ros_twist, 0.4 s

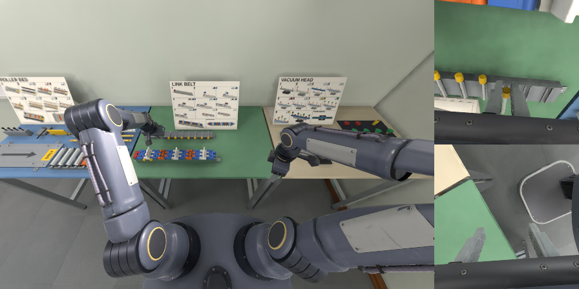R 321 -233 191, -1 0 -100, -93 37 0, 67. L 621 349 57, 34 0 -94, 0 100 0, 12. Base. Head 0 53. Camera 48 0 740, 60 0 -80, 0 -100 0

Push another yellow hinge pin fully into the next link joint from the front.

right_twist: {linear: {x: 0.000, y: 0.000, z: 0.000}, angular: {x: 0.00, y: 0.00, z: 0.00}}
right_gripper: {position: 0.067}
left_twist: {linear: {x: -0.201, y: -0.023, z: 0.092}, angular: {x: 0.00, y: 0.01, z: 0.00}}
left_gripper: {position: 0.000}
cmd_vel: {linear: {x: 0.000, y: 0.000}, angular: {z: 0.000}}
head: {pan: 0.00, tilt: 0.00}
